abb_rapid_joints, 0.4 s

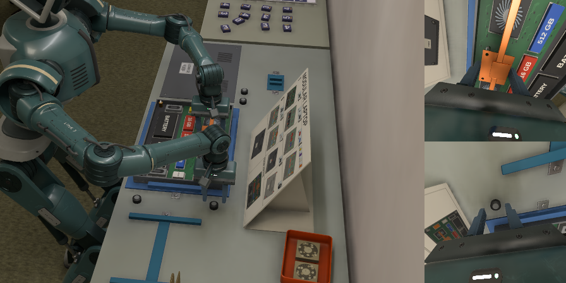R joints 84 41 -93 80 -93 82 -51, 539 -244 33, 0 0 -100, -100 -1 0, 42. L joints 80 12 -83 79 -102 92 157, 496 9 57, 2 0 -100, -100 -2 -2, 61. Torso joints 336. Base. Camera 658 -1420 1220, -8 76 -64, 99 12 2
T_ROB_R: MoveAbsJ [84.4,41.1,-92.9,80.3,-93.2,82.5,-51.3], vmax, fine, tool0;
T_ROB_R: g_MoveTo 42.4;
T_ROB_L: MoveAbsJ [79.7,12.4,-82.7,79.5,-101.7,92.5,157.2], vmax, fine, tool0;
T_ROB_L: g_MoveTo 60.5;
Set_torso [336.4];
Set_base [0.0,0.0,0.0];

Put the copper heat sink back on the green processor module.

T_ROB_L: MoveAbsJ [78.8,12.3,-83.1,79.2,-102.4,91.4,157.1], vmax, fine, tool0;
T_ROB_L: g_MoveTo 50.7;
Set_base [0.2,-0.1,0.0];
